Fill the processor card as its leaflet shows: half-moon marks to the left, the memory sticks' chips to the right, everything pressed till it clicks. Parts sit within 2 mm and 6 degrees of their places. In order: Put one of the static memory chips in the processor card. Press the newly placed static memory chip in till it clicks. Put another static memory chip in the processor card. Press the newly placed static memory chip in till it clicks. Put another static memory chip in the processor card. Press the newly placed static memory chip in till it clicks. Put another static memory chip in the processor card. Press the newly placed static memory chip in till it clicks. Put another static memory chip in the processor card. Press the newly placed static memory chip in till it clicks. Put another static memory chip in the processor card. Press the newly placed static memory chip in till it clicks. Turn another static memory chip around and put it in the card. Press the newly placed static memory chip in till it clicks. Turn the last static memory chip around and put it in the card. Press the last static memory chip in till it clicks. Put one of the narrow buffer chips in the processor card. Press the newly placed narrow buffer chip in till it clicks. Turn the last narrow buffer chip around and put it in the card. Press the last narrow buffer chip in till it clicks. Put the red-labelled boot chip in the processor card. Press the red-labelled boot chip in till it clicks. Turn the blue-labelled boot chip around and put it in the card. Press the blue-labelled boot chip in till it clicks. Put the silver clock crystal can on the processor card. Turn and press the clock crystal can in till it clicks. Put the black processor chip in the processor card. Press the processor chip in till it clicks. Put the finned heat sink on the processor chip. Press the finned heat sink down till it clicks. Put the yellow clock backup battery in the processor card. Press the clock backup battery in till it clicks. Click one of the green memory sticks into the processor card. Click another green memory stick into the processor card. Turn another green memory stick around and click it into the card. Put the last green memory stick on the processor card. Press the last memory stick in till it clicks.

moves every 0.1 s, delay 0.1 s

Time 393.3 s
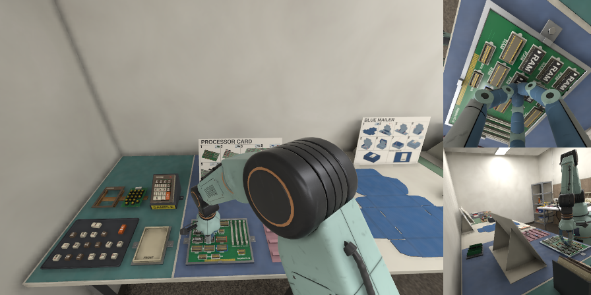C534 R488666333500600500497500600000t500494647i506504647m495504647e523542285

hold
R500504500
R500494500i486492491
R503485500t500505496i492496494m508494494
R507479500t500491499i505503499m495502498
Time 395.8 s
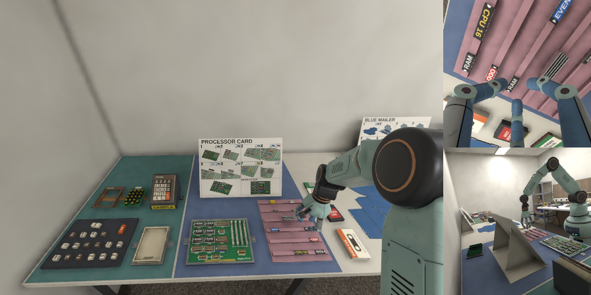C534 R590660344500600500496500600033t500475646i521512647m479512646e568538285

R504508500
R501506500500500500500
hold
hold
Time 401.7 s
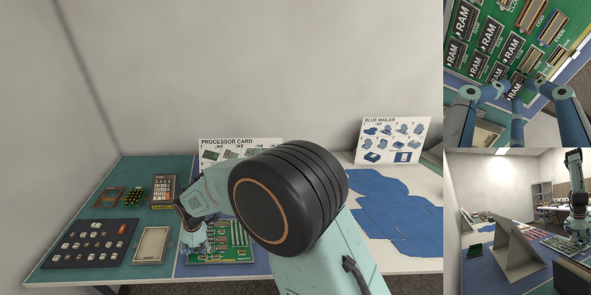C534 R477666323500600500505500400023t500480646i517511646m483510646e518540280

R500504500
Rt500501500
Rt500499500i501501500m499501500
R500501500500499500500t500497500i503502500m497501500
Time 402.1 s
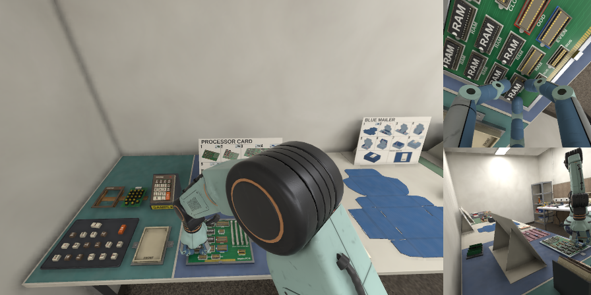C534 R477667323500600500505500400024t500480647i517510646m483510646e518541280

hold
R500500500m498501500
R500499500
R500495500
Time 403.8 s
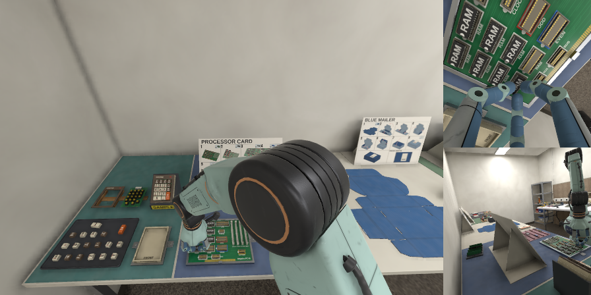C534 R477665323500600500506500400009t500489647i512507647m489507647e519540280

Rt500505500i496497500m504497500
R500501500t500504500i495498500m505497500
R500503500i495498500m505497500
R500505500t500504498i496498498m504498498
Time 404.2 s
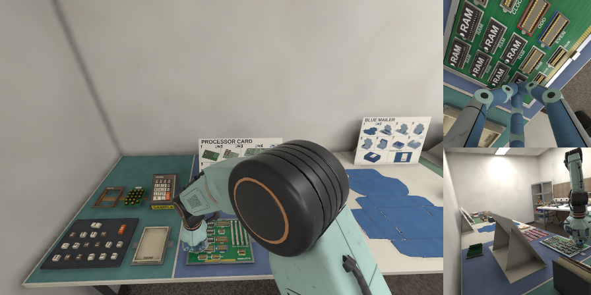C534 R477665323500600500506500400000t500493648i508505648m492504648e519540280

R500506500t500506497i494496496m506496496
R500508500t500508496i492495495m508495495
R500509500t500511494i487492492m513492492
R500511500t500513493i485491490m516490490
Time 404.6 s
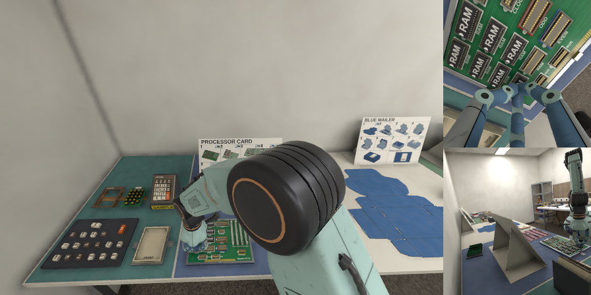C534 R476666324499600500506500400000t500494647i507504647m493504647e518541281

R500512499
R501512499
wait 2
R500503499
R501494499499501499500i486491491m514491491
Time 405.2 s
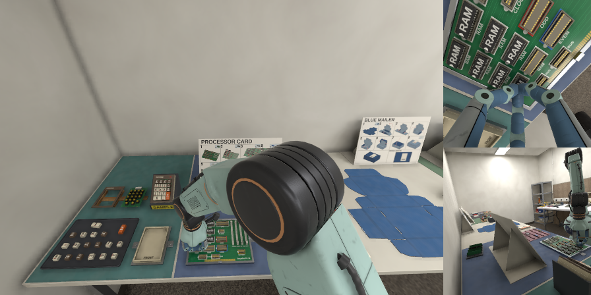C534 R476666324499600500506500400000t500495646i506504646m494504647e518541281

R504484499500503499500t500505496i493495494m508495494
R508479500500505500500t500491499i505502498m495502498
R515483500500511500500t500482500i514507500m486507500
R523491500500519500500t500483501i514508501m486508501
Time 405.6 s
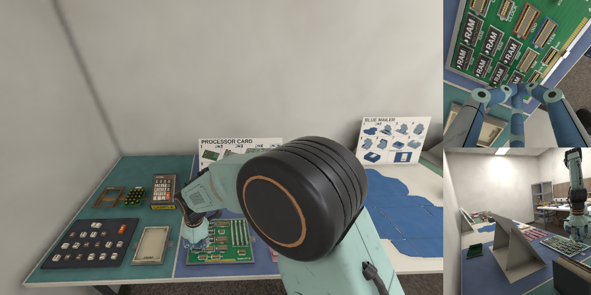C534 R479660324500600500500500400003t500490646i508505645m492505645e521538278

R534496500500528500500
R545499499500535499500t500496500
R554500499500541499500
R559500499500545499500
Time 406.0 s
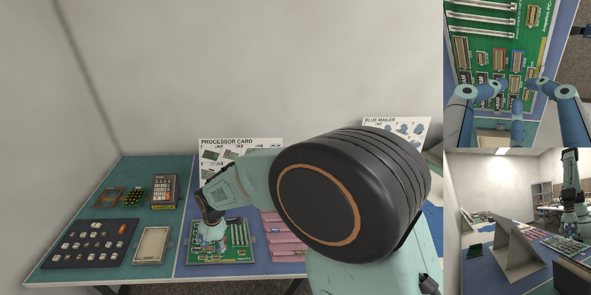C534 R496658323500600500455500411032t500476647i521512646m480512647e529533275

R560500499500547499500
R561500499500548499500
R562500499499548499500
R561500500499547499500
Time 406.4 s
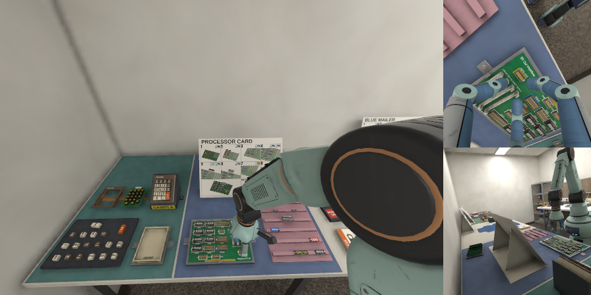C534 R523658323500600500407500463032t500475647i521512646m479512647e541528272

R560500500500547499500
R560500499500547499500
R561500499500548499500
R562500500500548499500
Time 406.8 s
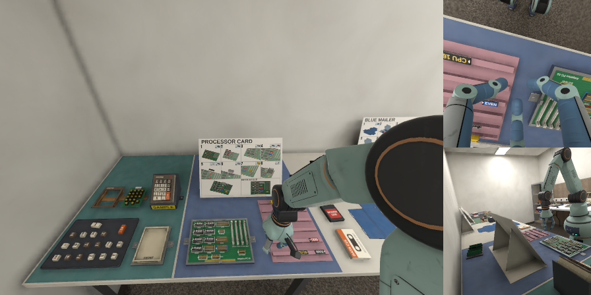C534 R550658322499600500406499534032t500475647i521512646m479512647e550526271

R561500500500547499500
R560500500499547499500
R555500500499543499500
R549501500500537499500
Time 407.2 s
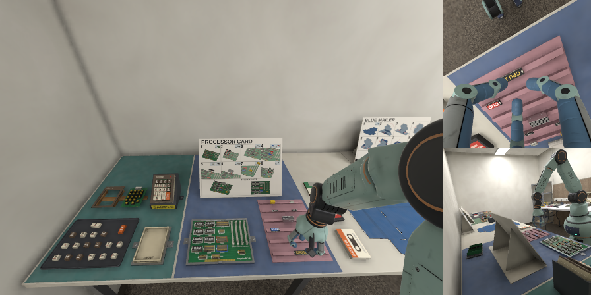C534 R576658322499600500451499587032t500475647i521512646m479512647e560527271

R539504500500530499500
R529507500499523499500
R518509500499514499500
R510509500500507499500
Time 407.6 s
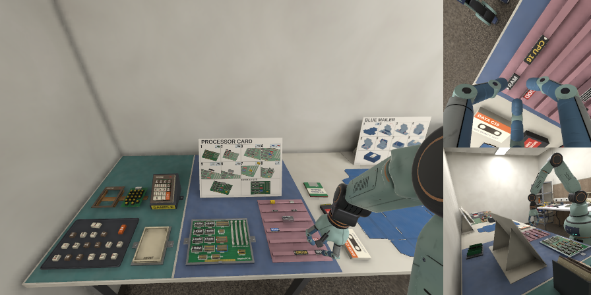C534 R592660322499600499491500600032t500475647i521512646m479512647e567529274

R504508500500503499500
R501506500
hold
hold
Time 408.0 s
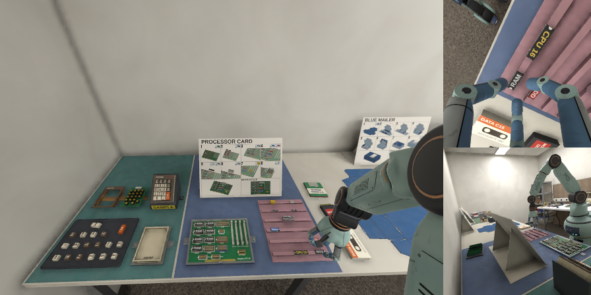C534 R594663322500600500496500600032t500475647i521512646m479512647e569531276

hold
R499506500
R499511500
R499513499
R499513499501500500500
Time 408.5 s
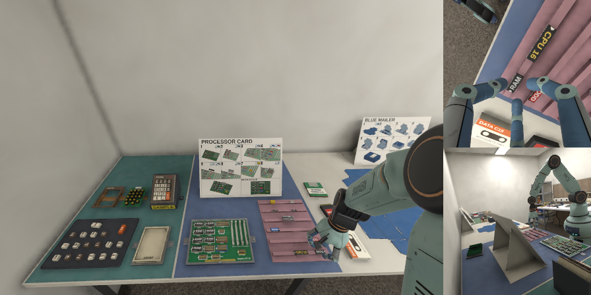C534 R593666322500600499495500600032t500475647i521512646m479512647e570532278

R500510500
R500507500
hold
hold
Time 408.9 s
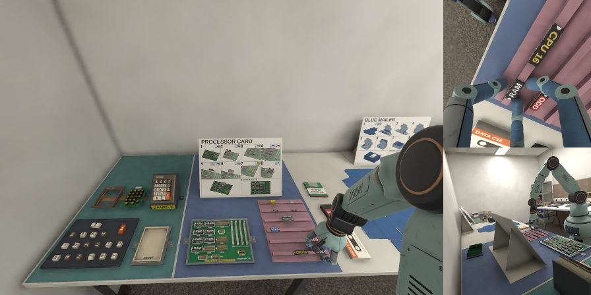C534 R593670322500600500495500600032t500475647i521512646m480512647e571535281

Rm499500500
R500501500t500505500i496498500m504498500
hold
Rt500505500i496498500
Rt500505500i496498500m504498500
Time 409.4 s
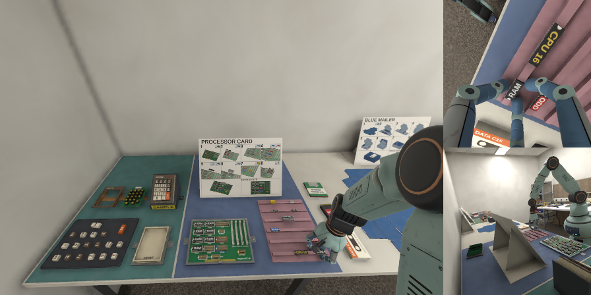C534 R593670322500600501495499600025t500480647i518511647m482511646e571535281

Rt500501500i496497500m504498500
Rt500501499i499499499m501499499
Rt500502499i499498499m501499499
Ri499499499
hold
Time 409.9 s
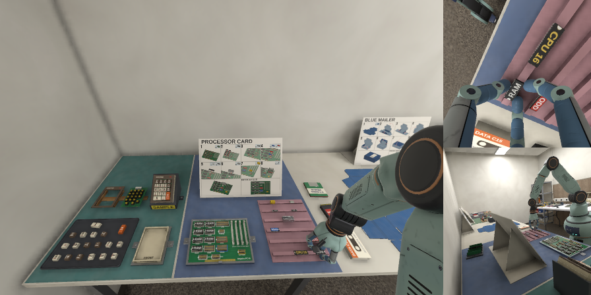C534 R593670322500600500495500600022t500480647i516510646m484510646e571535281

hold
R500496500
R499491500
R497484500500498500500
R493480500500494500500
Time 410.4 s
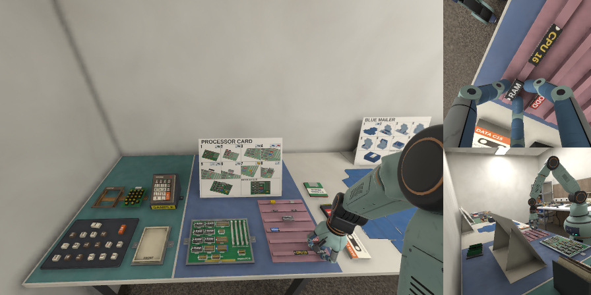C535 R593668322500600500495500600022t500481647i516510646m484510646e570534279

R484478500500487500500
R476480501500479500500
R465487501500469500500
R455496501500461500500
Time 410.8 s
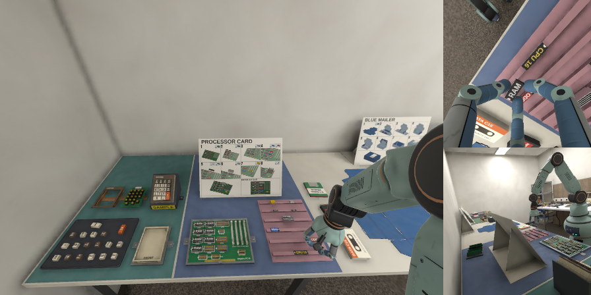C534 R587659322500600500476500597022t500481647i516510646m484510646e565528273

R445500501500453501500
R440501500500449501500
R439500500500447501500
R438500501500446501500
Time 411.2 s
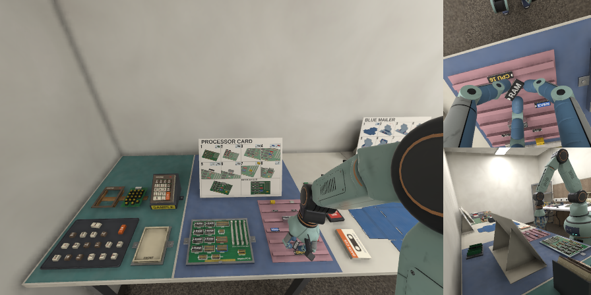C534 R564658322500600500420500560022t500481647i516510646m484510646e556526271

R437500501500446501500
R437500501499446501500
R438500501499446501500
R438500501500447501500
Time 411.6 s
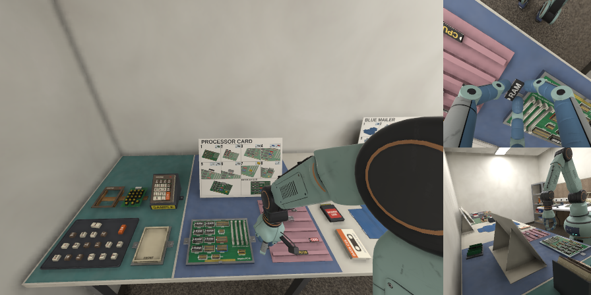C534 R536658322501600500402501483022t500481647i516510646m484510646e547527271

R438501500500447502500
R438501501500447502500
R443500501500451501500
R449501501500457501500
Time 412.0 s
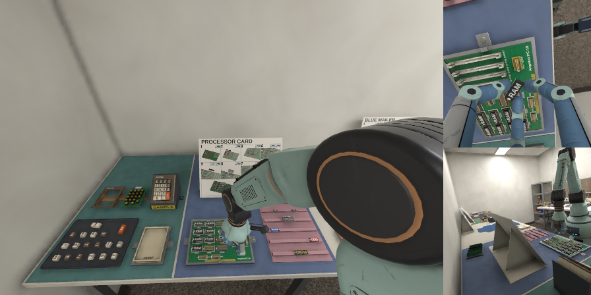C534 R509658323501600500445500417022t500481647i516510646m484510646e536530274

R461505501499466501500
R471509501500474501500
R482511501500484501500
R490510501500492501500
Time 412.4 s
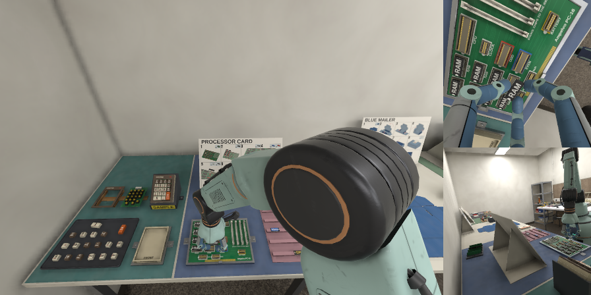C534 R491660323501600500496500400022t500481647i516510646m484510646e527534277

R496508500500497501500
R499505500
hold
hold
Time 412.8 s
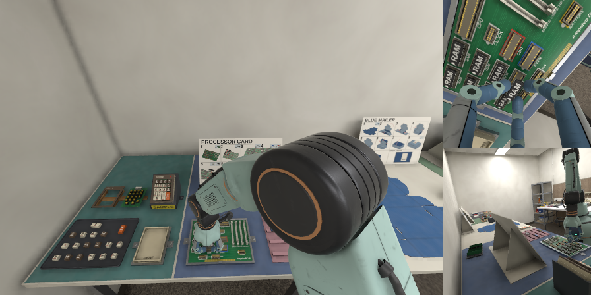C534 R488664323500600500503500400022t500481647i516510646m484510646e525536279

hold
R500503500
R500505500
R500506500
R501507499
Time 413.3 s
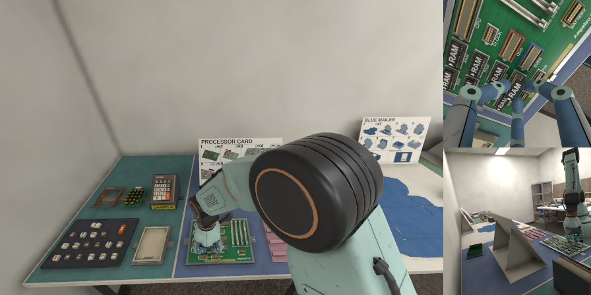C534 R488665323500600500503500400022t500481647i516510646m484510646e524537279

R501506499
R500503500
Rt500501500i500499500
R500501500t500499500i501501500m499501500
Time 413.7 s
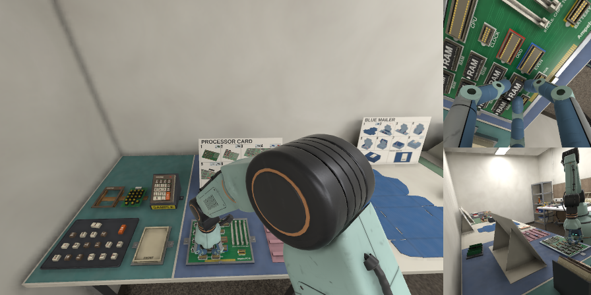C534 R488667323500600500503500400022t500481647i516510646m484510646e524538280

Rt500497500i502501500m497501500
R500500500i502501500m498501500
hold
R500499500m499500500
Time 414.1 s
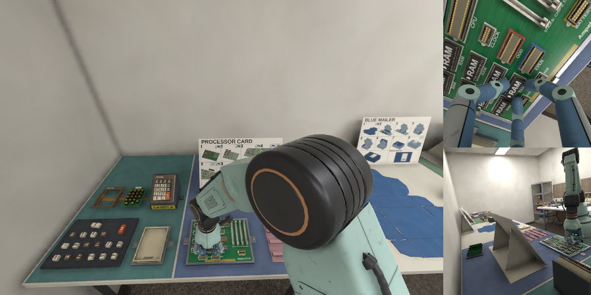C534 R488667323500600500503500400026t500478647i518511646m482511646e524538280

R500495500i501500500
R500492500
R500494500
hold
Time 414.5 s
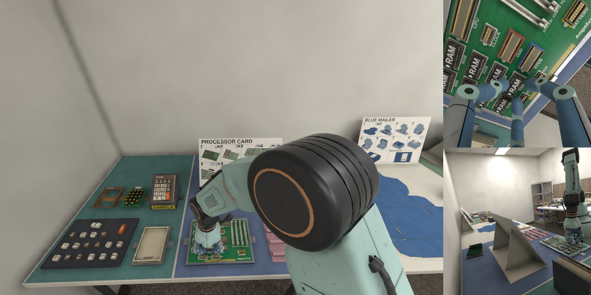C534 R489665323500600500503500400028t500478647i519511647m481511646e524537279

hold
R500500502t500507499i495497500m504497500
R500499503t500506499i496497500m503498500
Rt500505500i496497500m504498500
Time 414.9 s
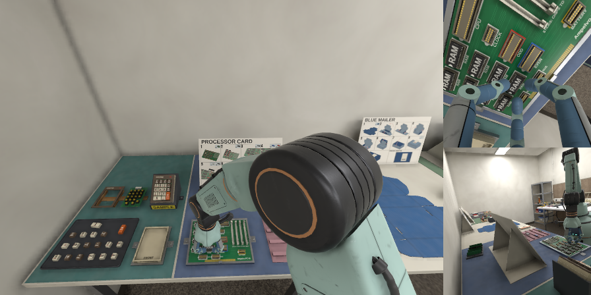C534 R488665323500600500503500400023t500481646i517510647m483510646e524537279

R499500501t500504500i496497500m504498500
Rt500504500i496498500m504498500
R500500500t500505500i495498500m504498500
Rt500504500i495497500m504498500
